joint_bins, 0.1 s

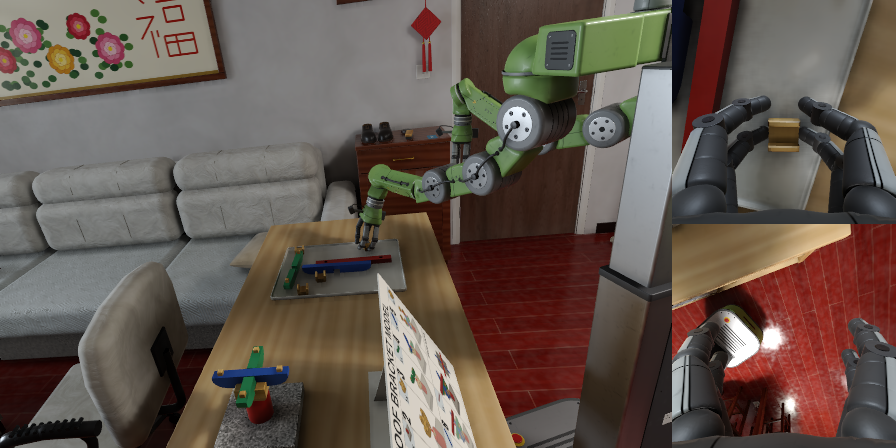R joints -22 59 5 56 110 162 166, 636 41 249, 1 4 -100, 82 -58 -2, 126, tips 18 -74 147, 18 74 147, -18 74 147, -18 -74 147. L joints 15 39 16 32 132 97 -47, 641 428 29, 3 34 -94, 100 -8 0, 27, tips 18 22 146, 18 -21 146, -18 -23 146, -18 24 146. Torso joints 709. Base. Camera -640 800 705, 89 -20 -40, -26 -96 -12

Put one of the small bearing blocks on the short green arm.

128 128 128 128 128 128 128 255 128 128 128 128 128 128 128 128 128 128 128 128 128 128 128 128 128 128 128 8 128 127 127 128 129 127 128 129 128 128 127 128 128 128 128 128
